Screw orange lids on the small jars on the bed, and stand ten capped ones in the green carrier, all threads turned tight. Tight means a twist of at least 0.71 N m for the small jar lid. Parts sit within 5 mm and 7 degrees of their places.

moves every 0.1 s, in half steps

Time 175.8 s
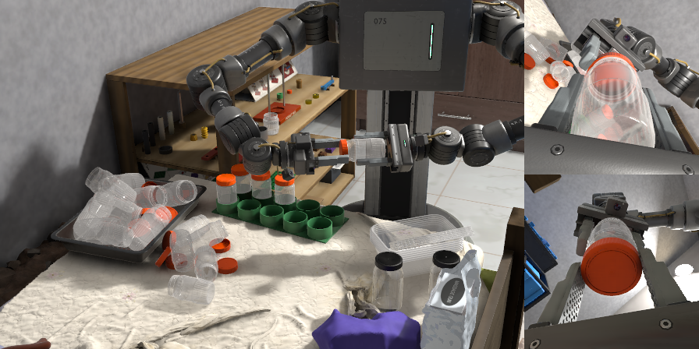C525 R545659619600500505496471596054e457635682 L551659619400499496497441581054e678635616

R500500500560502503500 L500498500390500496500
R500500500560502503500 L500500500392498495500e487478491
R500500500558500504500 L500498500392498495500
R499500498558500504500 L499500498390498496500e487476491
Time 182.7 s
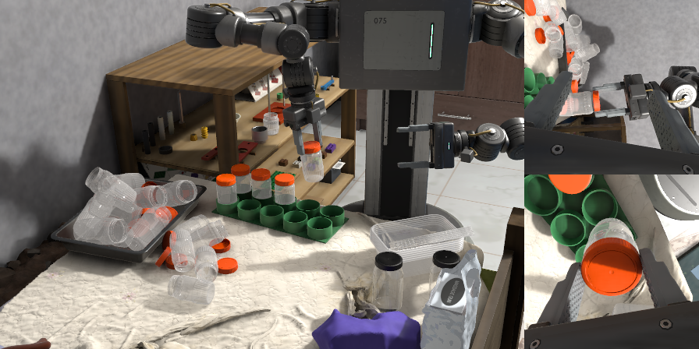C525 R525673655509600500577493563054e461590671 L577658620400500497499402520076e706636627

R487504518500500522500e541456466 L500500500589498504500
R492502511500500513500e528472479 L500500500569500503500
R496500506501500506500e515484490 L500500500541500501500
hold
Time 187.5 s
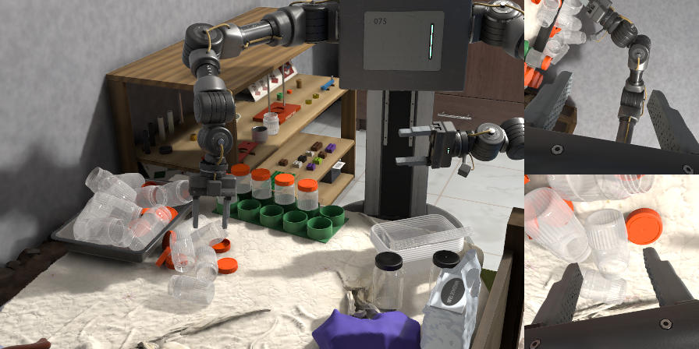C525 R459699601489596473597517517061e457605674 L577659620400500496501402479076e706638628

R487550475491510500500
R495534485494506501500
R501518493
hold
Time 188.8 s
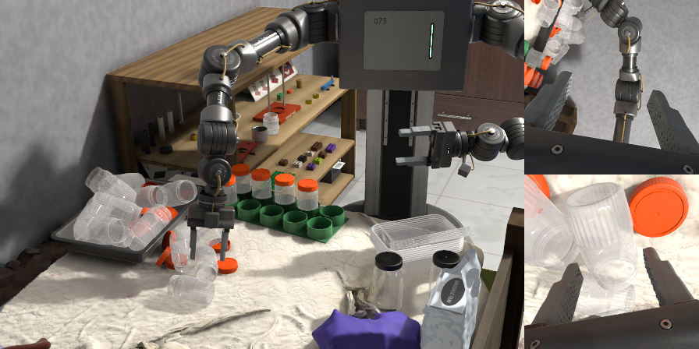C525 R457715587487594470598517510061e469618662 L577659620400500496501402478076e706638628

R495534485500500500500
R496524493
R496516497
R499506498
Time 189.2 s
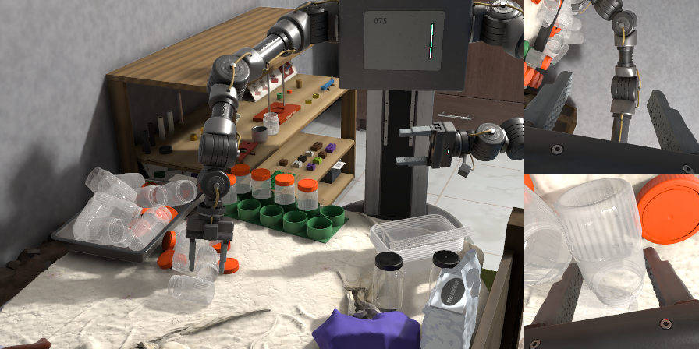C525 R457720585487594470598517511061e473623659 L577659620400500496501402478076e706638628

R500502500
hold
R500500500500500500460
R500500500500500500460
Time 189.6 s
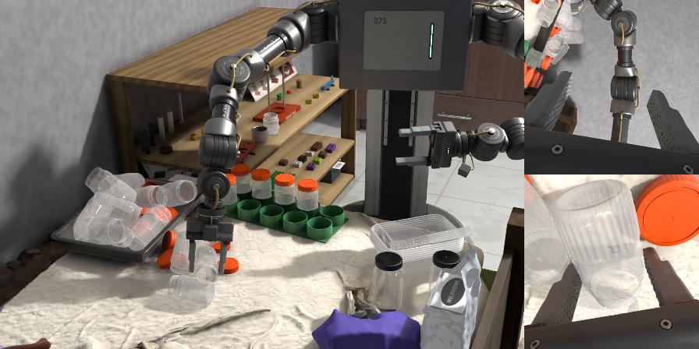C525 R457720585487594470598517510057e474624659 L577659620400500496501402478076e706638628

R500500500500500500460
R500500500500500500490
R500498500500500500490
R502490504500500500490
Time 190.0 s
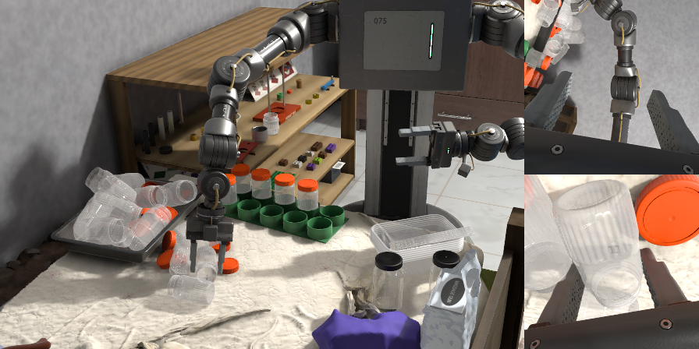C525 R457720585487594470598517510055e474623659 L577659620400500496501402478076e706638628

R503480505
R505460509501498502500
R507442514504494503500e475448513
R518428518506488504500e477434512
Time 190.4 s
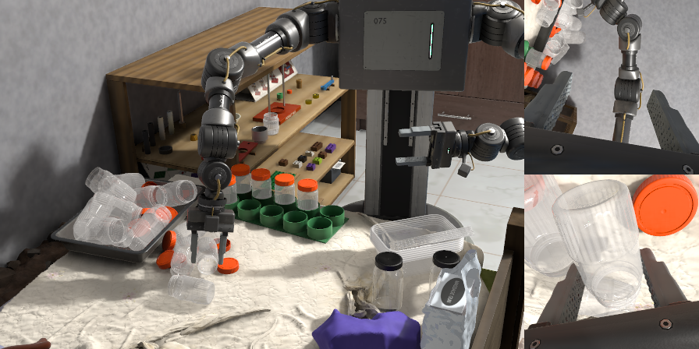C525 R458713586486594470598518512055e469617661 L577659620400500496501402478076e706638628

R531422522508482507500
R551426526512474510500
R569432530515468512500
R585440535516466514500
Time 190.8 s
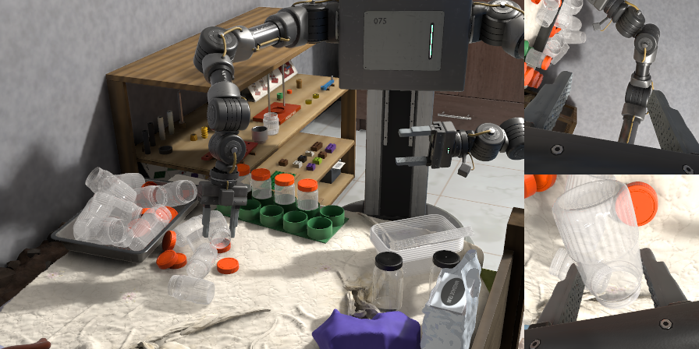C525 R465699591485595474594522527055e467604663 L577659620400500496501402479076e706638628

R593444538515466512500
R596446539517468511500e527446482
R596446539519466511500e538446474
R598448538519466511500e545450470
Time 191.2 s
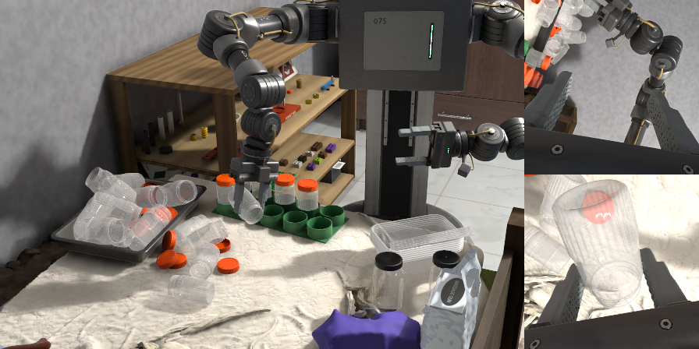C525 R486686600481596481580526554055e471593659 L577659620400500496501402479076e706638628

R599448539518466509500e548452471
R598446538518466509500e556450469
R598446538518466509500e568438470
R598446538517466507500e576432473
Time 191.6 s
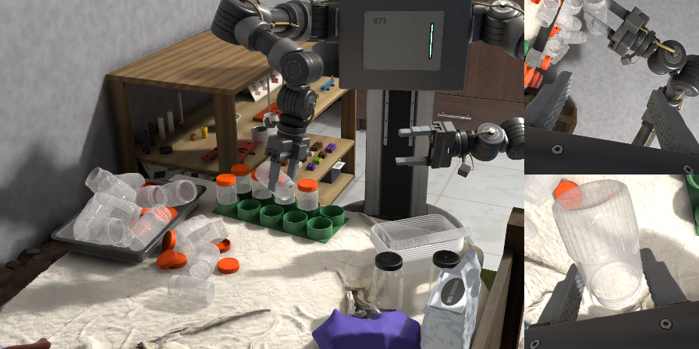C525 R506675608478597487562524575055e483581654 L577659620400500496501402479076e706638628

R596448539519468506500e584424480
R596450539519466506500e587434480
R597454536519466506500e591438485
R591462530518470504500e591446489
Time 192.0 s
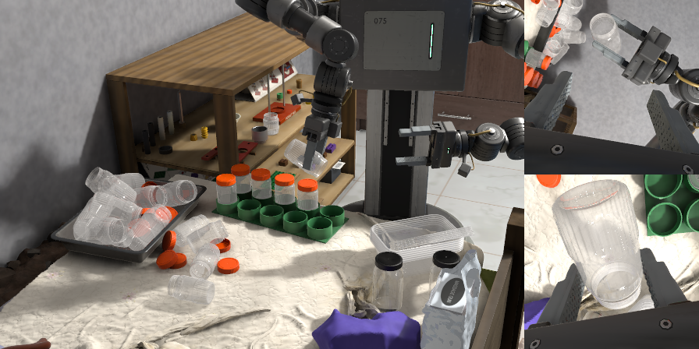C525 R526664615476597494541516590055e500567650 L577658620400500496501402479076e706638628

R581472522517474503500e580462490
R558484513514470502500
R539494505514464502500
R517500503516448501500
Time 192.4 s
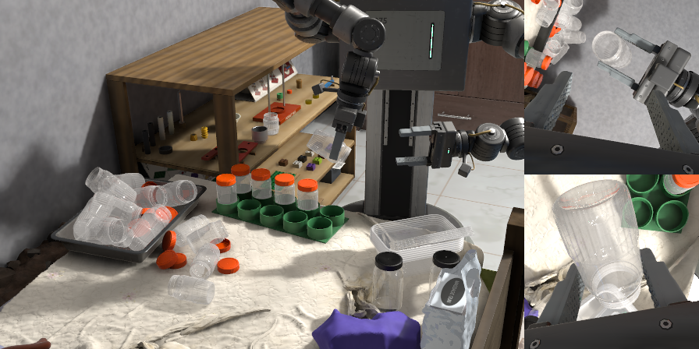C525 R539661619474597499520506598055e513562648 L577659620400500496501402479076e706638628

R507500501518432500500
R501500502522412500500
R500500500525398501500
R500500500528394502500
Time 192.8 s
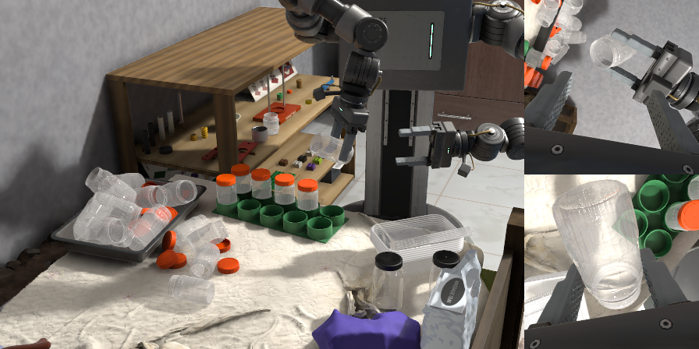C525 R540661619474597499461491592055e515560649 L577659620400500496501402478076e706638628

R500500500528390502500
R500498500530390501500
R500498500530390501500
R499500498528392502500e504496503
